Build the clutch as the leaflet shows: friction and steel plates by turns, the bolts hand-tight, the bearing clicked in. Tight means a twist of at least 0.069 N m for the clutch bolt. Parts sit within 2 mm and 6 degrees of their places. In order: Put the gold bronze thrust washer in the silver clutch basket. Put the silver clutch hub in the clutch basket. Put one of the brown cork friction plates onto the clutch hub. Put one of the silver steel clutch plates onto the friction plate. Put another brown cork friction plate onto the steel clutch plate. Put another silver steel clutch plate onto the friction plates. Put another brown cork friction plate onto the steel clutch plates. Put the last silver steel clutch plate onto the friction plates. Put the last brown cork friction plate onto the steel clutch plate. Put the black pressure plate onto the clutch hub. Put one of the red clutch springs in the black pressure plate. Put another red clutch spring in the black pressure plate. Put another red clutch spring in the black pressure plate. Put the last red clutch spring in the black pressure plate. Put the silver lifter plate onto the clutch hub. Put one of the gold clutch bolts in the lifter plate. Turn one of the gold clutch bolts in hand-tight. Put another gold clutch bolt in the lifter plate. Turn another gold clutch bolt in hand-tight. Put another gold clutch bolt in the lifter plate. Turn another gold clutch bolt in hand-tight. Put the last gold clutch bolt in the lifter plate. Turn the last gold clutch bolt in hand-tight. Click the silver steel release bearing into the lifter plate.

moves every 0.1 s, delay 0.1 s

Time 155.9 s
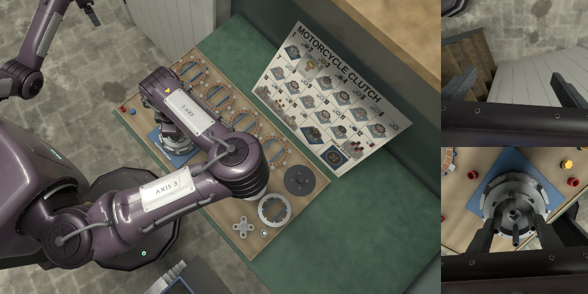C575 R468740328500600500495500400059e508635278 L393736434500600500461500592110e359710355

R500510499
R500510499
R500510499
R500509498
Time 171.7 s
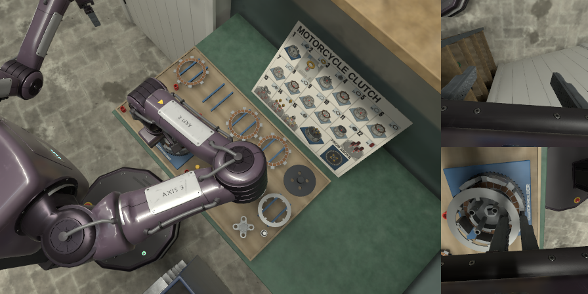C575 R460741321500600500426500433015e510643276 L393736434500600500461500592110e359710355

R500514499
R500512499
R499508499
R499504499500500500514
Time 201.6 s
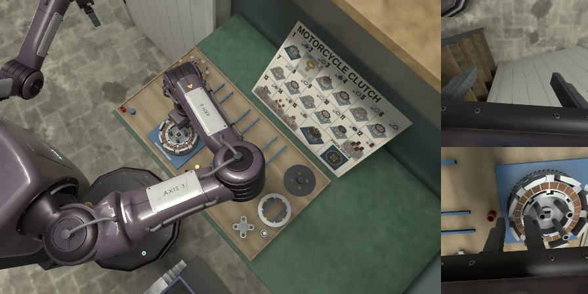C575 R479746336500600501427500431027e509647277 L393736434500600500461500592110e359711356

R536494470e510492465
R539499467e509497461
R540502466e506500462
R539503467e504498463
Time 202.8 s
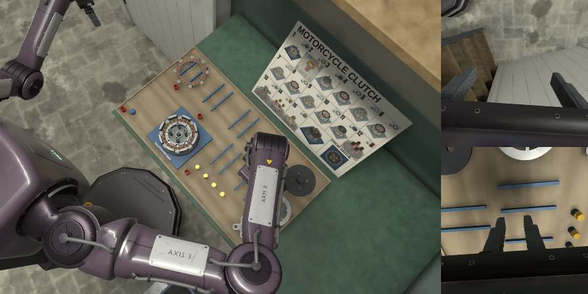C575 R532750293499600500427500432027e512645230 L393736433500600500461500592110e359710355

R538507469
R536508469
R532506473
R525504478
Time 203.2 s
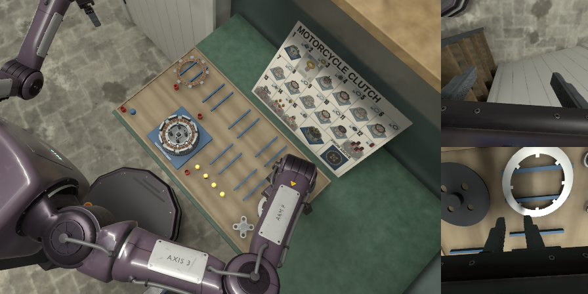C575 R548754280499600500426500433027e511647227 L393736433499600500461500592110e359710355

R517502485
R509501491
R503500496
R500499499
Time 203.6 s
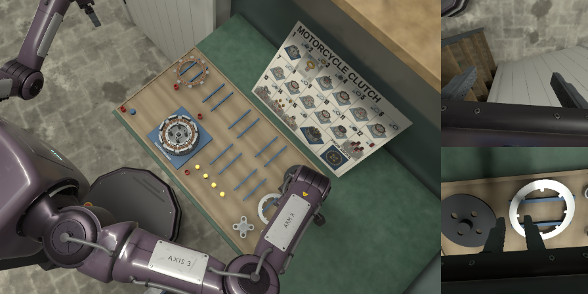C575 R554755275500600500426500433027e511647227 L393736433499600500461500592110e359710355

hold
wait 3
R498499500
R497498500
hold
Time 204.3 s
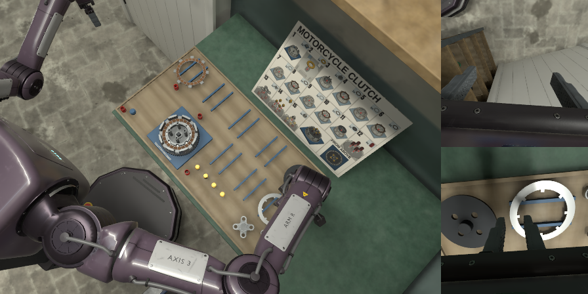C575 R554755275500600500426500433027e511647227 L393736433499600500461499592110e359710355

hold
R499499500
hold
R498502500
R498507500
R498511500
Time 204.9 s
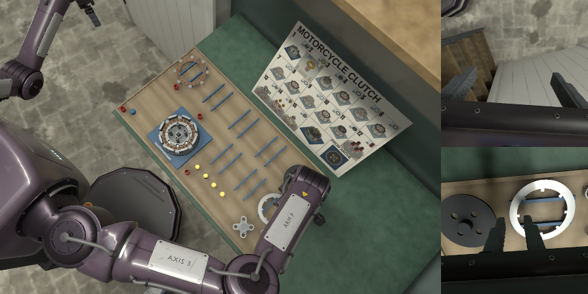C575 R554755275500600500426500433027e511647227 L393736433499600500461499592110e359710355

R498511500
R499509500
R499505499
R498502499
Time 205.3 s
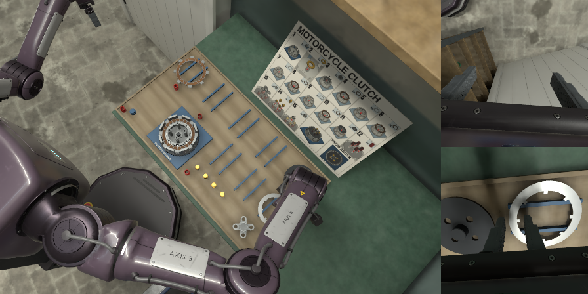C575 R554761275500600500426500433027e512649229 L393736434499600500461500592110e359710355

hold
R499499500
R499499500501500500473
hold
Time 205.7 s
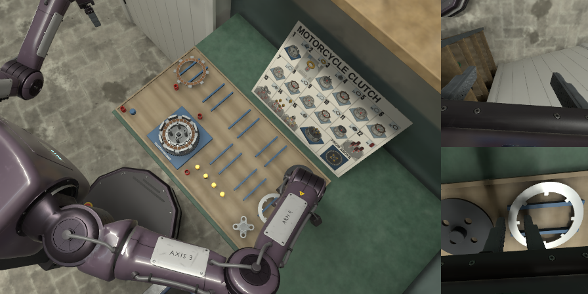C575 R554761275500600500426500433027e512649229 L393736433499600500461499592110e359710355

hold
hold
hold
hold
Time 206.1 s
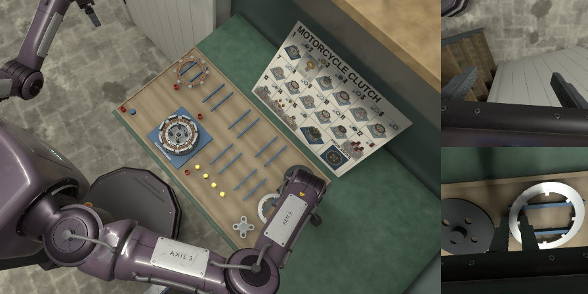C575 R554761275500600501426500433015e512649229 L393736433499600500461500592110e359710355

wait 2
R498491500
R495485503
R484482511
R472482519
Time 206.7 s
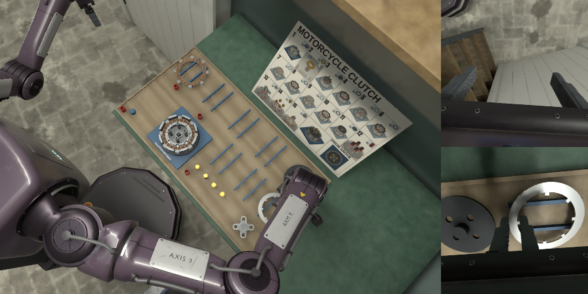C575 R553758276500600501426500433015e512648227 L394736433499600500461499592110e359710355

R465482525
R460484529
R458485531e504495514 Le502499502
R458486531
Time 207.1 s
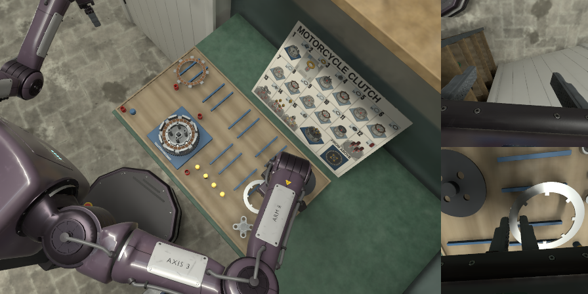C575 R537750288500600501426501433015e512646228 L393736433499600500461500592110e359710356

R459487531
R458488531
R458488531
R458489530e504495532
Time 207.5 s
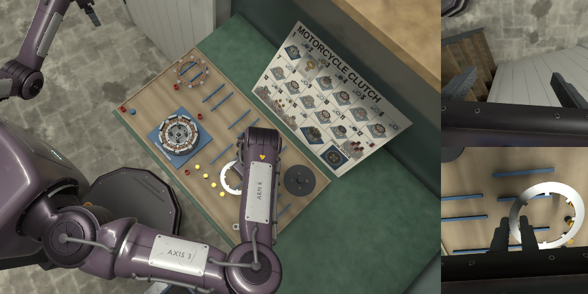C575 R519745302500600500426500433015e514645236 L393736434499600500461499592110e359710355

R457490530e503495537
R458490531e501496540
R458491531
R458492531
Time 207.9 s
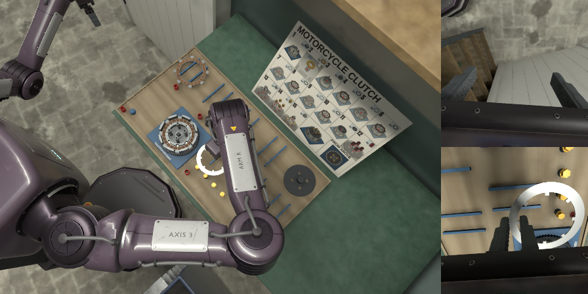C575 R503741315500600500426500433015e515643248 L393736434499600500461500592110e359711356

R457493530
R459495529
R464498526
R471501521
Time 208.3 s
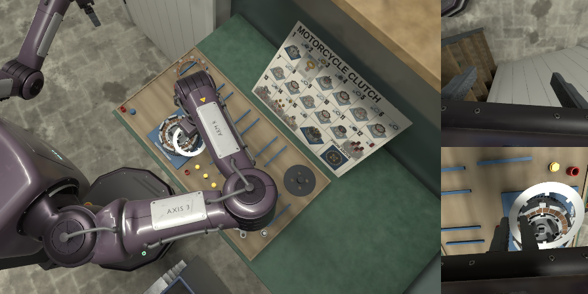C575 R485738329500600500426500433015e513643266 L393736434499600500461500592110e359711356

R481503514e492501523
R490505506
R496503501
hold
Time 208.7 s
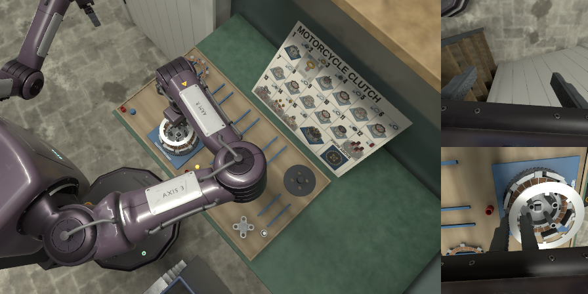C575 R476740336500600500426500433015e510644276 L393736434500600500461500592110e359711356

hold
hold
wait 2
R501500499
R501500498
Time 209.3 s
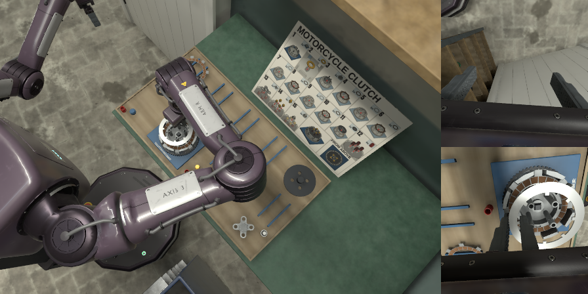C575 R476740336500600500426500433015e510644276 L393736434500600500461500592110e359711356

hold
R500499498
R500499499
hold
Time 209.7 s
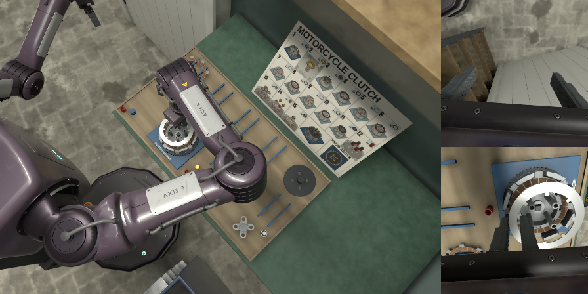C575 R476741336500600500426500433015e510645276 L393736434500600500461500592110e359711356

R500503499
R500509499
R500513499
R500513499
R500511499
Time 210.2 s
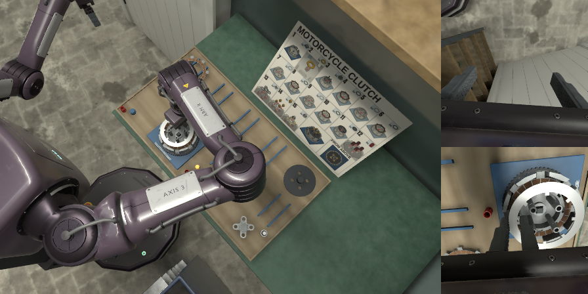C575 R476744336500600500426500433015e510646276 L393736434500600500461500592110e359711356

R499508499
R500504499500500500515
R500501499500500500507
hold
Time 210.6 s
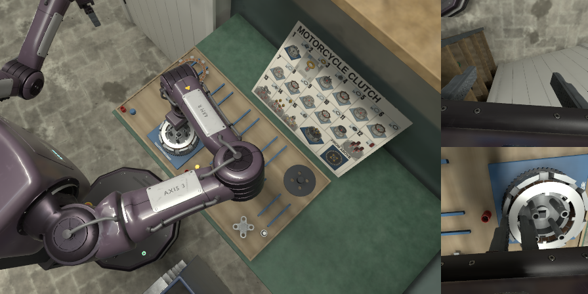C575 R476748336500600500426500433015e509649277 L393736434500600500461500592110e359711356

hold
hold
hold
hold
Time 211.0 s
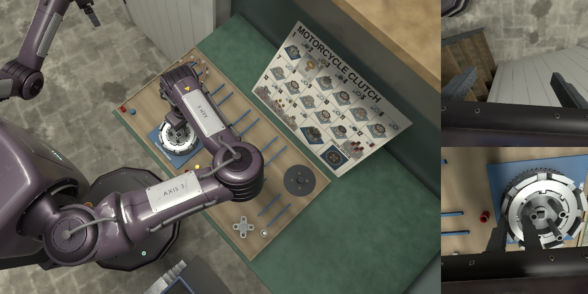C575 R476748336500600500426500433022e509649277 L393736433500600500461500592110e359711356

hold
hold
R501490501
R502481501
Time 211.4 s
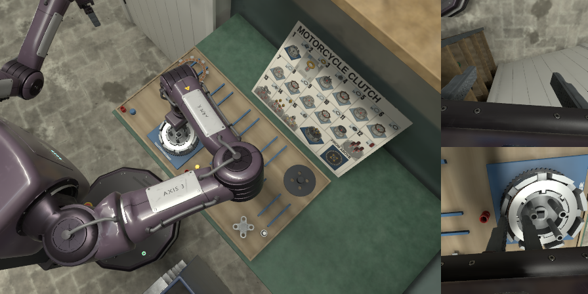C575 R476748336499600500426499433021e509649277 L393736434500600500461500592110e359711356

R501479500
R501484499
R504498502
R507512505500500500514
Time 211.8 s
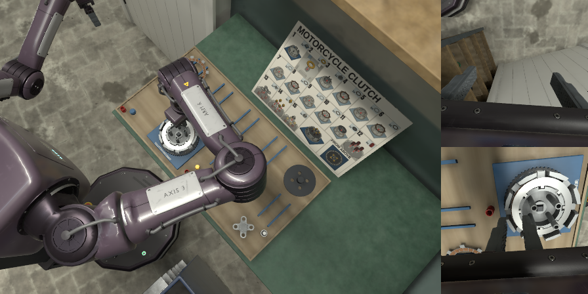C575 R477741336500600500426500433022e510645276 L393736434500600500461500592110e359711356

R506516505
R504512503
R501506500
hold
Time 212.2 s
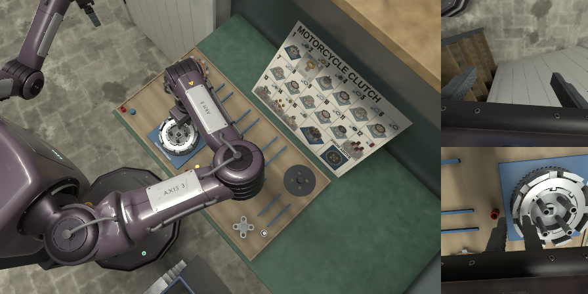C575 R479747339500600500426500433029e509648278 L393736434500600500461500592110e359711356

R496501496
R495502494e500499503
R496505495
R497506497
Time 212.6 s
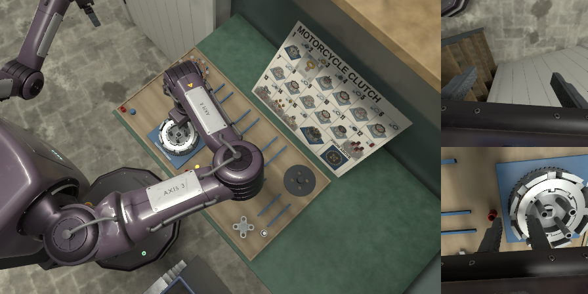C575 R478747337500600500426500433036e509648278 L393736434500600500461500592110e359711356

R498507498
R499505499
R500503499
R501501499
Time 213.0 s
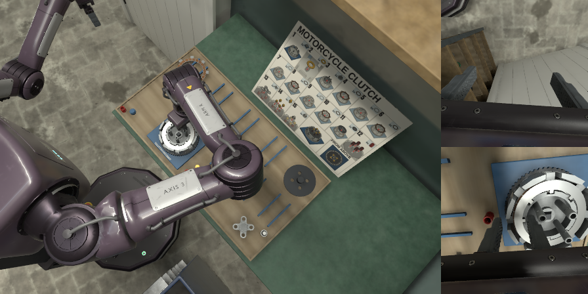C575 R477750337500600500426500433036e509649278 L393736434500600500461500592110e359711356

R502499500
R502499500
R501499500
R501500500
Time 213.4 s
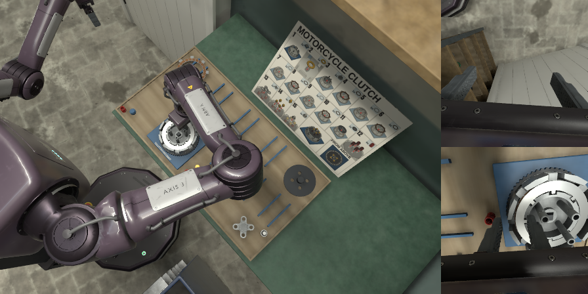C575 R478750337500600500426500433036e509649278 L393736434500600500461500592110e359711356

hold
hold
R499491501500499500500
R499483505500497500500
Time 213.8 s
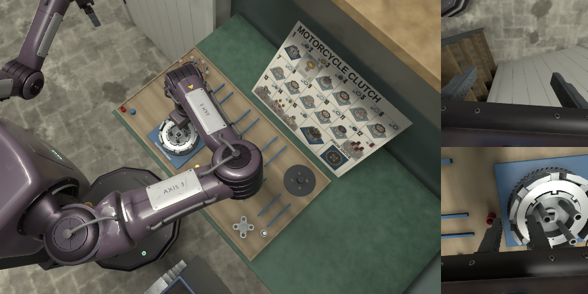C575 R478750338500600500426500432036e509649278 L393736434500600500461500592110e359711356

R498483519500488500500
R497489535500479500494
R496498545500474500500
R496506547500473499500
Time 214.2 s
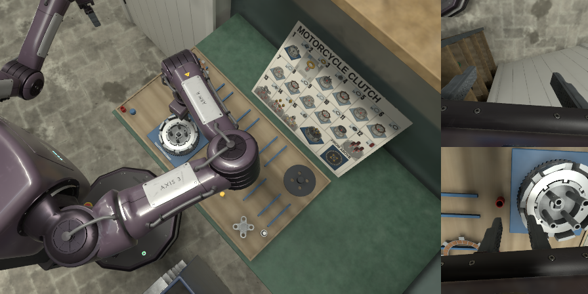C575 R478744346500600500439500421036e506646285 L393736433500600500461499592110e359711356

R496511546500473499500e468503543
R496513542501474500500e466503538
R497513535501478500500
R498512527501483500500
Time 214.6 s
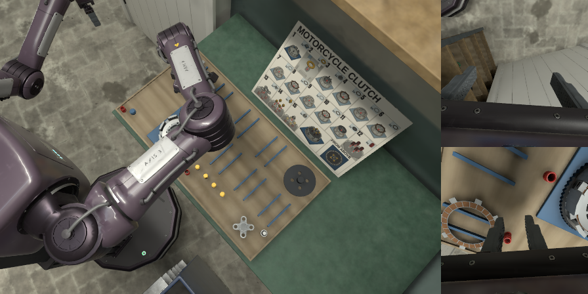C575 R476749367500600499476499403030e493647302 L393736434500600500461500592110e359712356

R499510517501489500500
R500508508501494500500
R500504502
hold
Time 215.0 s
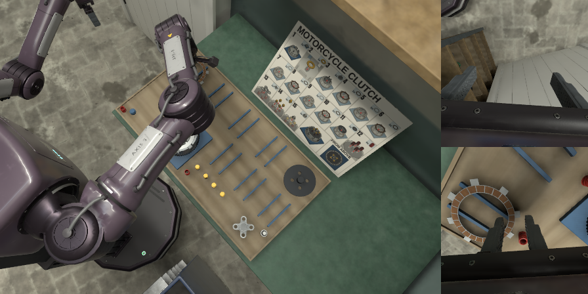C575 R476754377500600500495500400030e484650310 L393736434500600500461500592110e359712356

R500499498
hold
R500500499
R500505498
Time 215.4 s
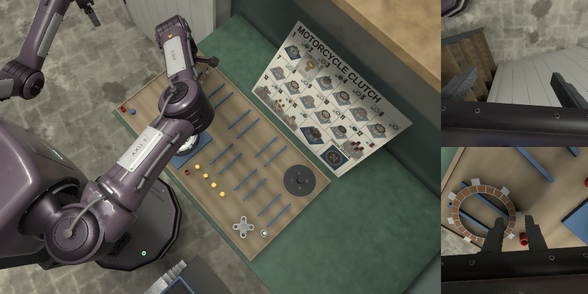C575 R476754377500600500495500400030e484650310 L393736434500600500461500592110e359712356

R500510497
R500511497
R500510498
R500507498
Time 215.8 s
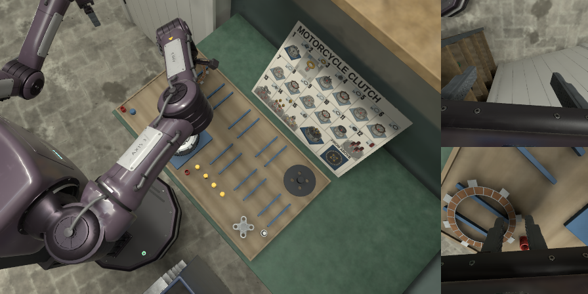C575 R476758376500600500495500400030e483653310 L393736434500600500461500592110e359712356

R500504499
hold
R500500498
R500499498500499500470
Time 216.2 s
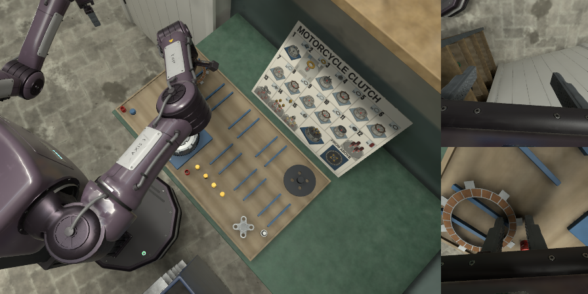C575 R476760377500600500495500400030e482655311 L393736434500600500461500592110e359712356

hold
hold
hold
hold
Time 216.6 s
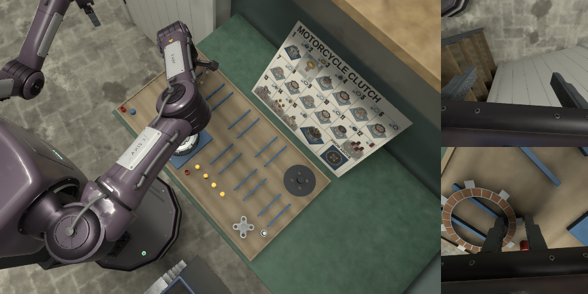C575 R476760377500600500496500400030e482655311 L393736434500600500461500592110e359712356

hold
hold
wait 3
R500499497
hold
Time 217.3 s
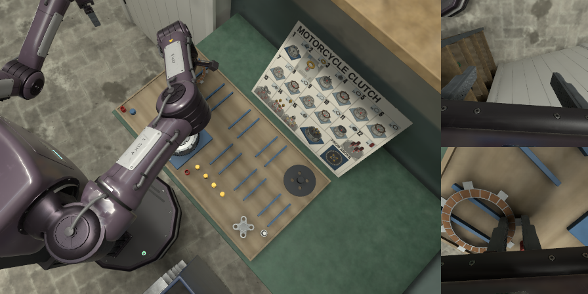C575 R476760376500600500496500400020e482654311 L393736434500600500461500592110e359712356

hold
hold
R500492497
R500484493500499500500
R501477482500494500500
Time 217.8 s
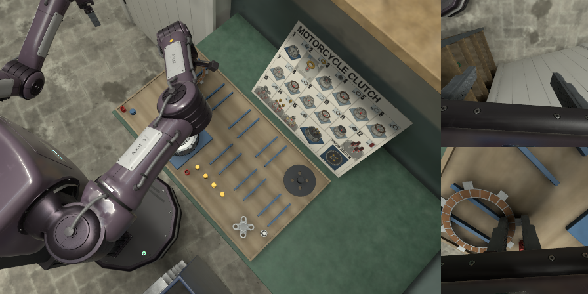C575 R476759376500600500496500400020e483654310 L393736434500600500461500592110e359712356

R501475469500488500500
R502474459500485500500
R501475454500483500500
R501477452500482500500e523476470
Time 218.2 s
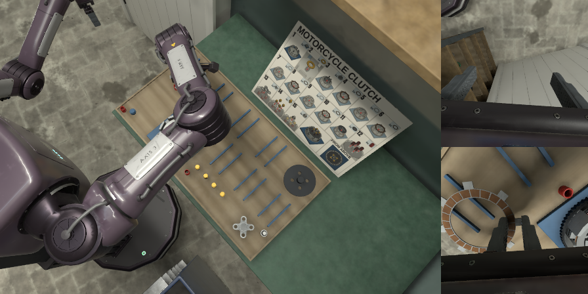C575 R476749365500600500511500401020e494644301 L393736434500600500461500592110e359712356

R501479452499482500500
R501481452499481500500
R501484450499481501500
R501487450500481501500
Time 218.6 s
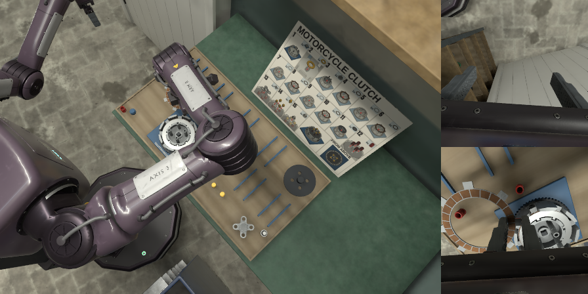C575 R476739344501600501539500408020e504634285 L393736434500600500461500592110e359711356

R501491451500481500500
R501499458499484500500e508494472
R500506468499488500500
R500509481500493500500
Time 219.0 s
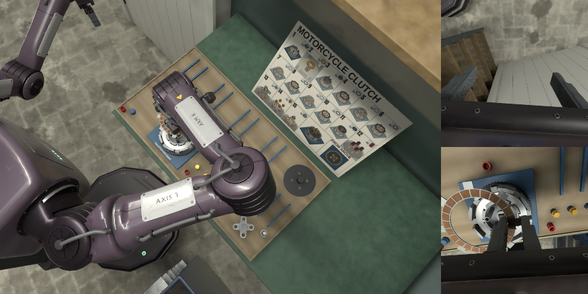C575 R477736324500600501562501422020e510630268 L393736433500600500461500592110e359711356

R500509491500497500500e502510498
R500506497e501509502
hold
R499499499500500500500
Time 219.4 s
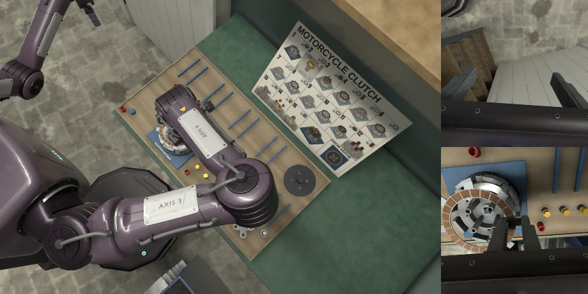C575 R477740319500600500567500426020e511632265 L393736434500600500461500592110e359711356

hold
R500500499
R500508499500501500500e502511501
R500515498500502500500e503519501
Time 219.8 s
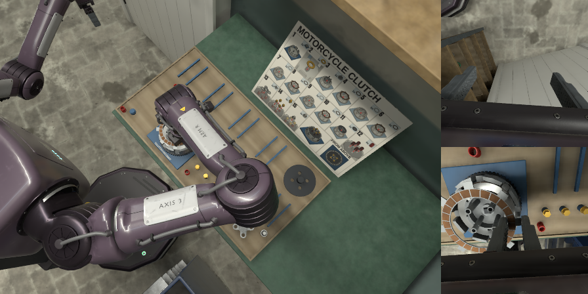C575 R477740319500600500568500426020e511632265 L393736434500600500461500592110e359711356

R500516498e502518502
R500514499e501511503
R499511499e500506504
R499508499
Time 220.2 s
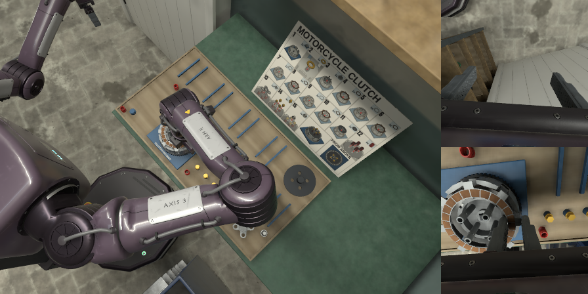C575 R477747318500600500566500425020e512639266 L393736434500600500461500592110e359711356

R499506499
R499505500500500500515
R499503499500500500507
hold
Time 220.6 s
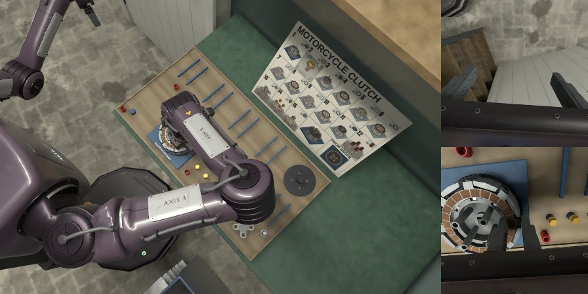C575 R477750318500600500566500425020e512641267 L393736434500600500461500592110e359711356

hold
hold
hold
hold
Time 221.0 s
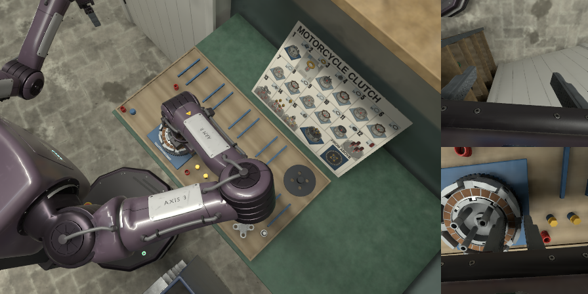C575 R477750318500600500566500425027e512641267 L393736434500600500461500592110e359711356

hold
hold
hold
R499500500
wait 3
R502490499500501500500
R507482497500503500500
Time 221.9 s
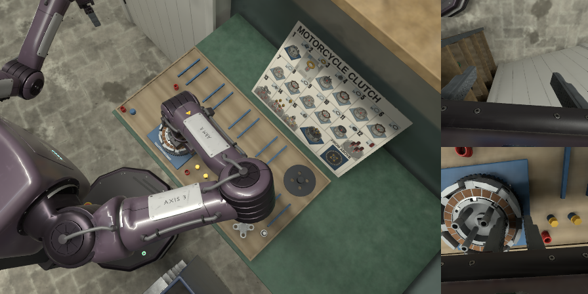C575 R476750319500600500566500425027e512641267 L393736434500600500461500592110e359711356

R522483492501511500500
R538489487500519500507
R548495485500523500500e505507463
R552499484500525500500
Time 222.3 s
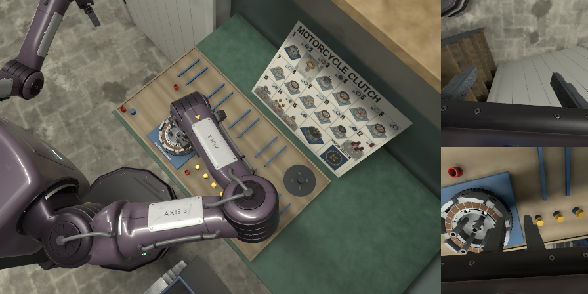C575 R486744316500600500553500415027e514639257 L393736434500600500461500592110e359711356

R553502484500526500500
R552503484500526499500
R551504484500526499500
R551504484500525500500
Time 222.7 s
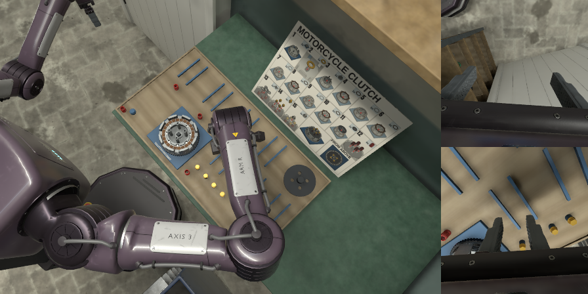C575 R509744309500600500517500401034e514642242 L393736434500600500461500592110e359711356

R551505485500525500500
R551506485500526500500e500502502
R551506485500525499500
R551506485500525499500
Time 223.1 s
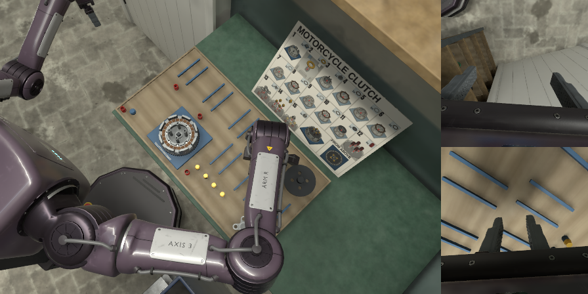C575 R532747302499600500477500403034e514644238 L393736433500600500461500592110e359711356

R550507484500525500500
R549506485500525499500
R543505487500522499500
R535505489500518500500
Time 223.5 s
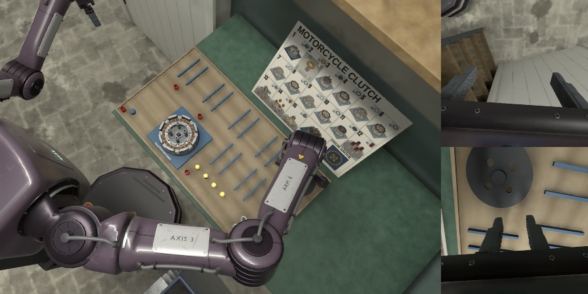C575 R555751295500600500442500419034e514647242 L393736433499600500461499592110e359711356

R524503492500512499500
R514501496500507499500
R505499498500504499500
hold
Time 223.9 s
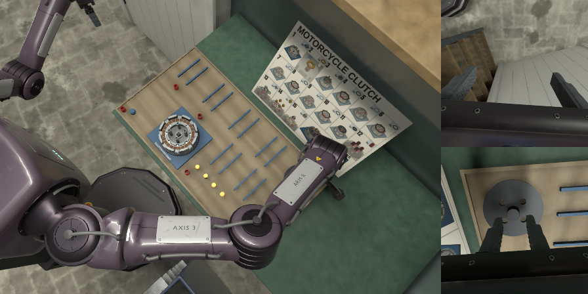C575 R568753291500600500426500432034e515650249 L394736433499600500461499592110e359711356

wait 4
R498499500
hold
hold
hold
